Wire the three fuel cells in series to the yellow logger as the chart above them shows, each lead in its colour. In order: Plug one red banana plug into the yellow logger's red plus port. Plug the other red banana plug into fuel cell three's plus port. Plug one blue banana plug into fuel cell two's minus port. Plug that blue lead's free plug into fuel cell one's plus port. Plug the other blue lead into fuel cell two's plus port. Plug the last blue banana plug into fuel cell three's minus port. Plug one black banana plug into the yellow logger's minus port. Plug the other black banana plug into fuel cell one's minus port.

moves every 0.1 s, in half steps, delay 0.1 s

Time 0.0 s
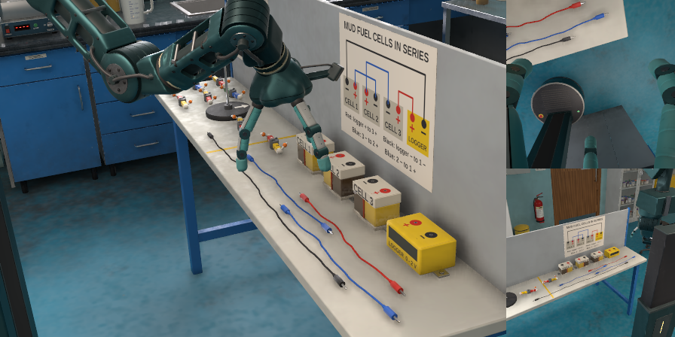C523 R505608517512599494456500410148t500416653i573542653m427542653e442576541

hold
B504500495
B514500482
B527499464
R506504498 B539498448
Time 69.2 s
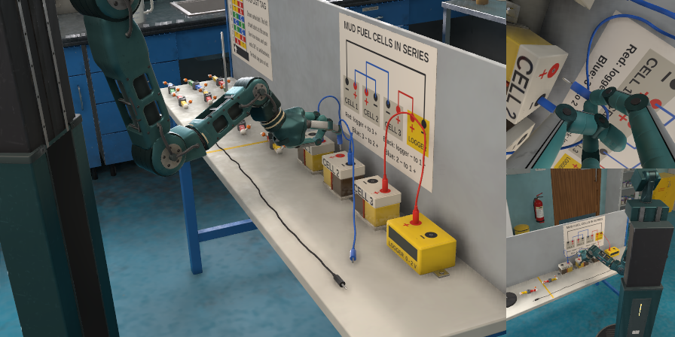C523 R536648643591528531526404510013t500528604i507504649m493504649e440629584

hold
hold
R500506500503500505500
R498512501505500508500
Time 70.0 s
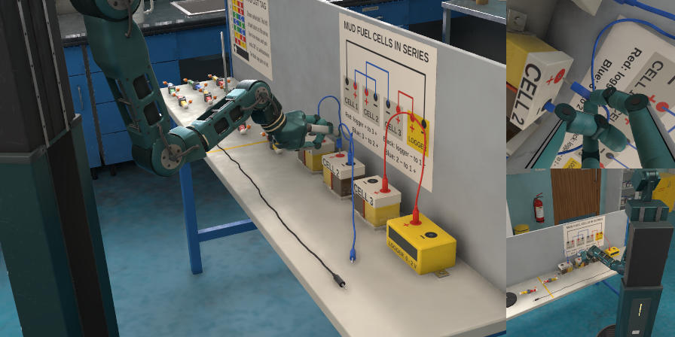C523 R536651643590530532529405508013t500528603i507504649m493504649e440629584

R500512500
R500512500
hold
hold
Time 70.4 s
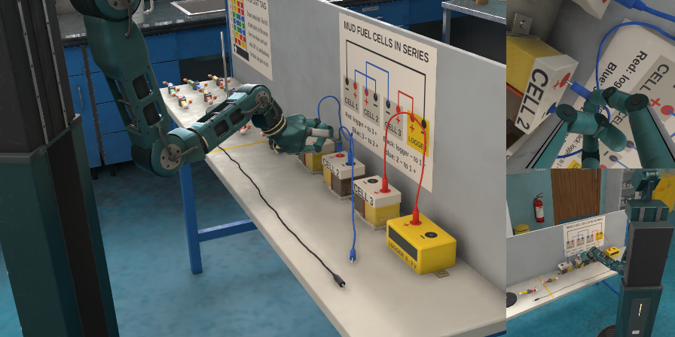C523 R536653643590530532529405507013t500528604i507504649m493504649e440629583

hold
R500504500499500503500
hold
hold
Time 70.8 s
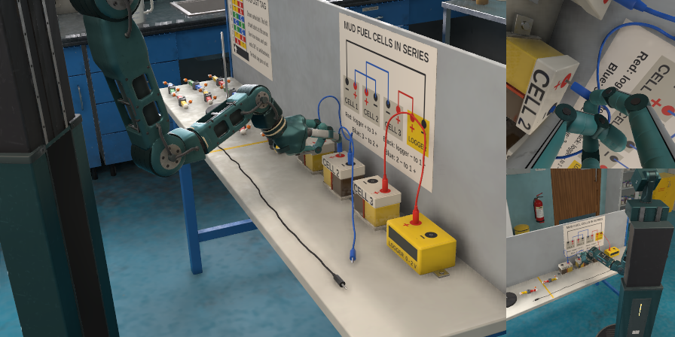C523 R536653643590530532529405507013t500528603i507504649m493504649e440629583

R497512499
R497518499
R499524498498500501500
R500522500
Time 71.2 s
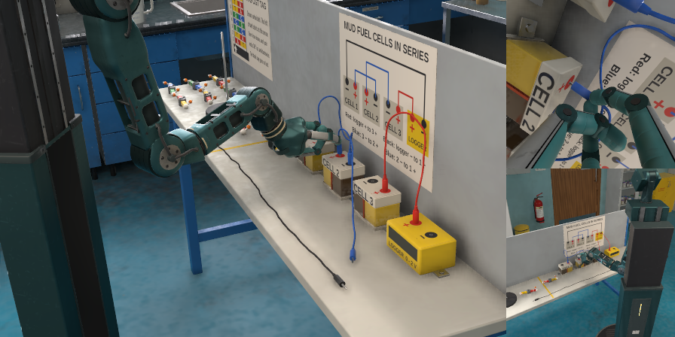C523 R535654643590530532529405507013t500528604i507504649m493504649e439629583

R499526498
R499526498
R499528498
R499528498
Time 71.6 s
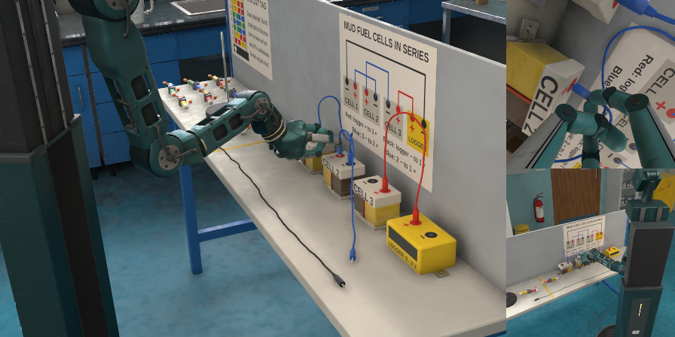C523 R536656643590529532528404507014t500528603i507504649m492505649e439629583

hold
hold
R497512499
R497504499
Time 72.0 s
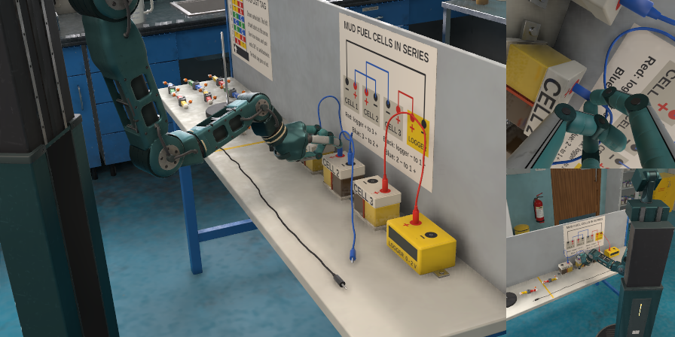C523 R536657643590528532528404507014t500528603i507504649m492505649e439629583

R497502499
hold
hold
Rt500500499i506504499m494504499
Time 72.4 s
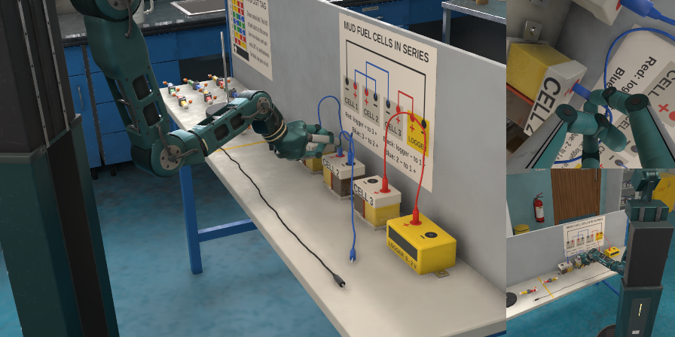C523 R536656643590530531529405508014t500528604i507504649m492505649e439630583

hold
hold
Rt500500501i509505503m492505502
Rt500501502i505503504m496502503
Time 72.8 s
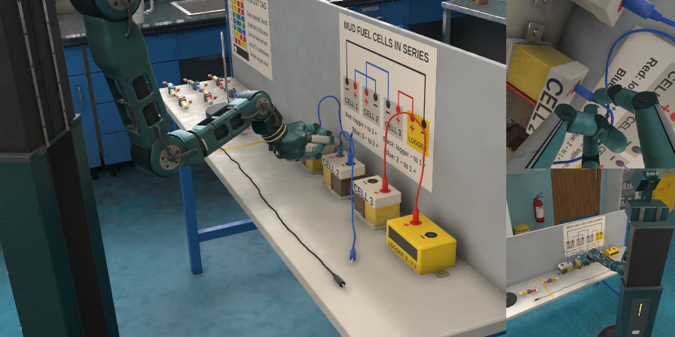C523 R535657643590531531530405508022t500528603i512507648m487508648e439630583

Rt500501502i502501503m499500503
Rt500501502i499500502
Rt500500502m501499502
hold
Rt500500501
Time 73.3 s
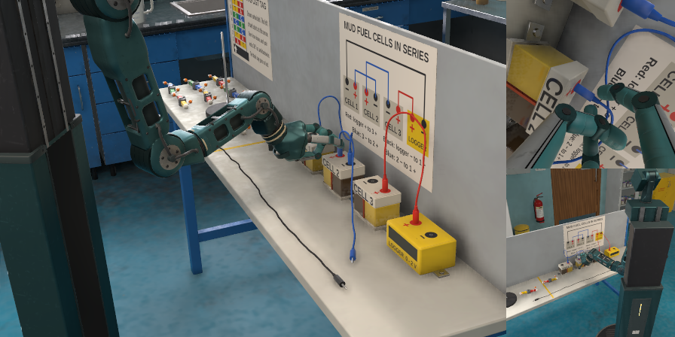C523 R535657643590531531530405508027t500529606i516509652m484509652e439629583

hold
hold
R484494494
R468490483498500501500
R459490462486494504500
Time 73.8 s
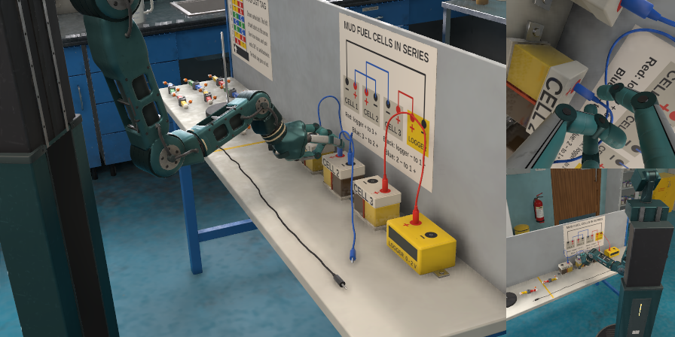C523 R534656643590531531530405508027t500530607i516509652m484509652e438630582

R461494439472488511500
R476502423460482519500
R494514413450478523500
R506524410446474527500
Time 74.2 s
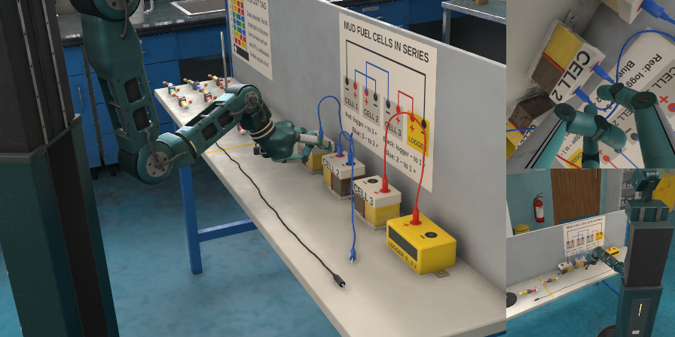C523 R526655631584543532535411527027t500530607i516509652m484509652e434631578

R511526410447474529500
R515526405446474527500
R518528403446472527500
R520526402446472530500
